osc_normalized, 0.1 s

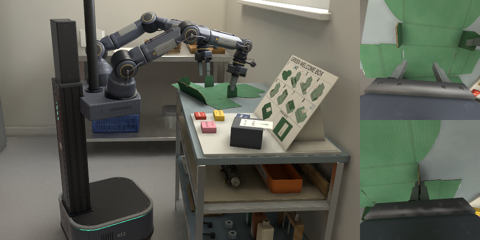R 595 -346 54, -26 1 -97, -5 -100 0, 2. L 542 -165 98, -1 -17 -99, -6 -98 17, 68. Base. Camera -595 -1858 554, 48 81 -34, 87 -50 2

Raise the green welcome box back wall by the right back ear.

[-0.015, 0.001, 0.008, -0.001, -0.066, 0.000, 1.00, -0.018, 0.011, 0.000, 0.002, -0.006, -0.084, -0.24, 0.000, 0.000, 0.000]
